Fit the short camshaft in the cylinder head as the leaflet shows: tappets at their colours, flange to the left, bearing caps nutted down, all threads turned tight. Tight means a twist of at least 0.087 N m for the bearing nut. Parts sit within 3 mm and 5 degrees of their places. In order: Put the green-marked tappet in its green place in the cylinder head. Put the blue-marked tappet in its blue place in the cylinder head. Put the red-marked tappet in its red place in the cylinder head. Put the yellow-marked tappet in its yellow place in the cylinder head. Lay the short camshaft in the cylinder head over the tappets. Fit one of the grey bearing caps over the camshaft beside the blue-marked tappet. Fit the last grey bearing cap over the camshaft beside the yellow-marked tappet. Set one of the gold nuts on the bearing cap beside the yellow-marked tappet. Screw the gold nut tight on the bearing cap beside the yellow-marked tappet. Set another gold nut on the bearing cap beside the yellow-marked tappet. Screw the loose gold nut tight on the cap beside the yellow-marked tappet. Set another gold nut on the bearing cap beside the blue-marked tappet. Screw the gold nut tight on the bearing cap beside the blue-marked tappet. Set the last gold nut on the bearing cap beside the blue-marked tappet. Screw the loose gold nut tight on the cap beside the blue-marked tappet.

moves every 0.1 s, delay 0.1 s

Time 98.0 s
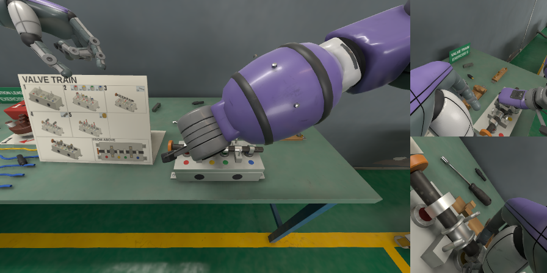C543 R507581324529595515488488599009t520529624i519562625m506545563r490543556e564505294 L445519319549577459436500423025t515481625i515425625m506457574r490460566e393538274 E500542

Re499500500
hold
hold
R500502500t500518494i500479491
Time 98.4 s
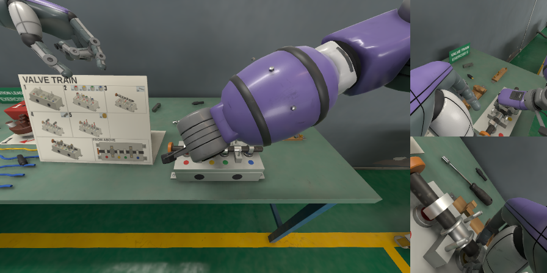C543 R507582324528595515488488599009t519529624i519562625m506545563r490543556e564505294 L445520319549577459436500423025t515481625i515425625m506457574r490460566e393539274 E500542

Rt500506499i499493498
R501501500t501500500i501501500
Rt502499500
Rt502499500i502502500
